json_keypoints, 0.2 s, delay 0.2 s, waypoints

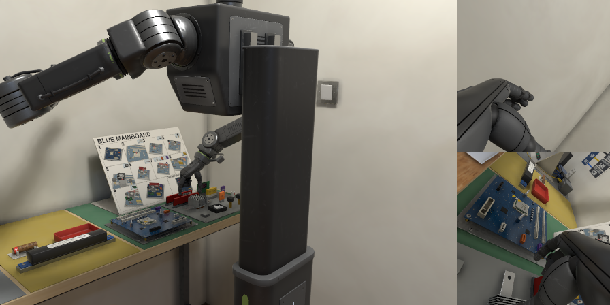R 436 -231 877, 3 -1 -100, 34 94 1, 44, tips 12 1 104, 12 77 105, 5 37 62, -8 34 55, -18 33 49. L 583 72 1306, -12 -98 17, -96 7 -27, 81, tips 13 10 103, 18 -89 104, 3 -89 105, -11 -90 102, -24 -88 86. Base. Camera -622 763 1330, 64 -74 -21, -75 -66 2
{"right": {"points": [431.5, -229.6, 997.2, 424.8, -260.4, 877.1, 446.6, -200.6, 877.4], "thumb": [12.0, 0.9, 104.0], "index": [12.4, 77.5, 104.9], "middle": [5.3, 36.7, 62.1], "ring": [-8.1, 34.2, 55.0], "little": [-18.2, 33.5, 49.5]}, "left": {"points": [597.0, 189.5, 1285.2, 534.4, 75.7, 1292.3, 631.0, 68.7, 1319.8], "thumb": [12.7, 10.3, 103.3], "index": [17.8, -89.0, 104.3], "middle": [3.3, -89.5, 105.3], "ring": [-10.6, -90.1, 102.1], "little": [-23.6, -87.9, 85.7]}, "base": [0.0, 0.0, 0.000]}

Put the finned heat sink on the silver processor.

{"right": {"points": [437.6, -275.3, 986.1, 437.8, -305.9, 865.8, 439.4, -242.3, 866.4], "thumb": [12.1, 1.0, 104.0], "index": [12.5, 77.7, 104.9], "middle": [5.3, 36.7, 62.2], "ring": [-8.1, 34.2, 54.4], "little": [-18.0, 33.6, 49.0]}, "left": {"points": [597.1, 189.9, 1285.1, 534.5, 76.1, 1292.2, 631.0, 69.2, 1319.7]}, "base": [0.5, -0.1, 0.000]}
